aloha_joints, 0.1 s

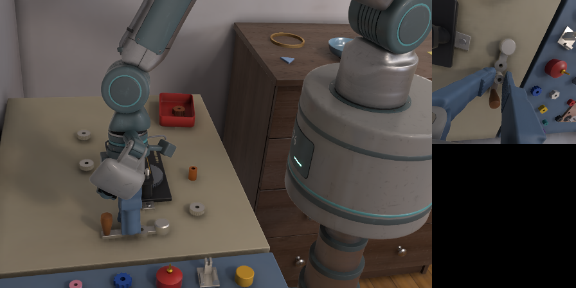R joints -22 49 103 27 29 -11, 529 261 26, -4 22 -97, -16 96 22, 18. Torso joints 257. Base. Camera 523 991 652, -15 -84 -52, -99 11 10
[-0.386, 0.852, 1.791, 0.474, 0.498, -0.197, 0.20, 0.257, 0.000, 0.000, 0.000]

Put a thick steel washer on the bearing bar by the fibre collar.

[-0.386, 0.810, 1.800, 0.449, 0.527, -0.168, 0.14, 0.257, 0.000, 0.000, 0.000]
